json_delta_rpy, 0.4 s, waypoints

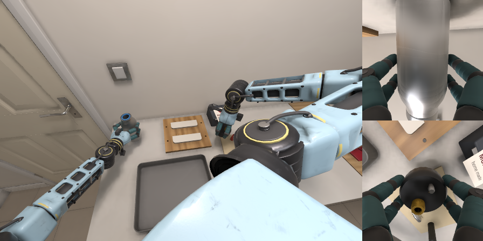R 220 -478 133, -1 -1 -100, 28 -96 1, 56, tips 19 -35 131, 19 37 131, -19 38 131, -19 -36 131. L 594 -186 97, 58 -73 -35, 78 62 0, 71, tips 19 43 131, 19 -44 131, -19 -43 131, -19 43 131. Base. Head -47 49. Camera 105 -59 643, 45 -48 -76, -73 -68 0

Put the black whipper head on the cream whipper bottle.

{"right": {"position": {"x": 129.8, "y": 98.2, "z": 31.3}, "rotation": {"roll": 0.4, "pitch": -0.3, "yaw": 29.9}, "grip": 0.37, "thumb": {"thumb_x": -0.4, "thumb_y": 15.9, "thumb_z": -2.7}, "index": {"index_x": 0.0, "index_y": -27.0, "index_z": -6.0}, "middle": {"middle_x": 0.0, "middle_y": -26.0, "middle_z": -5.0}, "ring": {"ring_x": 0.0, "ring_y": 25.5, "ring_z": -6.0}}, "left": {"position": {"x": 0.0, "y": -0.2, "z": -2.0}, "rotation": {"roll": 0.0, "pitch": 0.2, "yaw": -0.1}, "grip": 0.50, "thumb": {"thumb_x": -0.5, "thumb_y": -15.5, "thumb_z": -0.9}, "index": {"index_x": -1.0, "index_y": 25.1, "index_z": -3.0}, "middle": {"middle_x": -1.0, "middle_y": 25.0, "middle_z": -3.0}, "ring": {"ring_x": -1.0, "ring_y": -26.0, "ring_z": -3.0}}, "base": {"forward": 0.1, "left": 0.1, "turn_left": 0.0}}
